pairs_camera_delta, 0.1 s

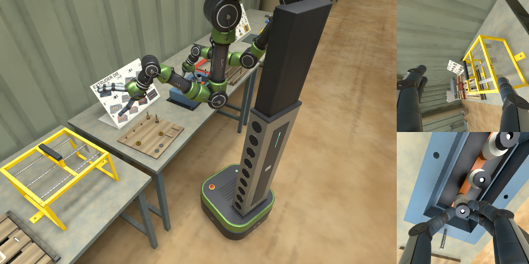R -60 -351 1655, 5 73 69, 100 -6 -1, 21, tips 0 -21 145, 12 17 146, -12 17 146. L -374 -130 1014, -91 41 6, 32 63 71, 126, tips 0 75 145, 12 -74 147, -12 -74 147. Base. Camera 1846, 1 -73 -68

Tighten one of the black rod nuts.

R: position x=-1 y=+0 z=+0 rotation rx=-0.3 ry=-24.4 rz=-22.9 grip=-1 thumb thumb_x=+0 thumb_y=+1 thumb_z=+0 index index_x=+0 index_y=+1 index_z=+0 middle middle_x=+0 middle_y=+1 middle_z=+0 | L: position x=+0 y=+0 z=+0 rotation rx=+0.0 ry=-0.1 rz=+0.1 | base forward=+0 left=+0 turn_left=+0.0
